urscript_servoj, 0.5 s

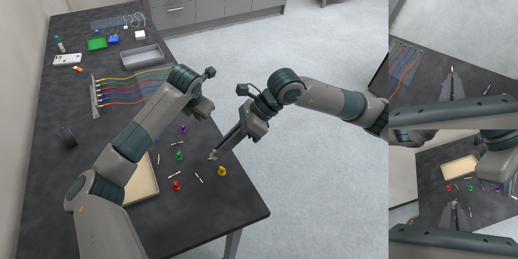R joints 59 32 -57 121 -104 77 -164, 530 8 125, 9 61 -79, 89 -41 -21, 13. L joints 64 18 -58 96 -128 90 3, 712 3 107, 38 -26 -89, -83 -53 -20, 5. Torso joints 663. Camera 143 203 682, 65 -20 -73, -35 -94 -5
servoj([1.0247, 0.5577, -0.9988, 2.1053, -1.8227, 1.3445, -2.8592]) # right
rq_move(229) # right
servoj([1.1254, 0.3112, -1.0105, 1.6693, -2.2316, 1.5665, 0.0451]) # left
rq_move(245) # left
set_torso([0.663])

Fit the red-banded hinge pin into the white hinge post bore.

servoj([1.0244, 0.5591, -0.9982, 2.1056, -1.8219, 1.3443, -2.8600]) # right
rq_move(255) # right
servoj([1.1429, 0.4739, -1.0157, 1.8798, -2.0468, 1.5752, -0.2887]) # left
rq_move(255) # left
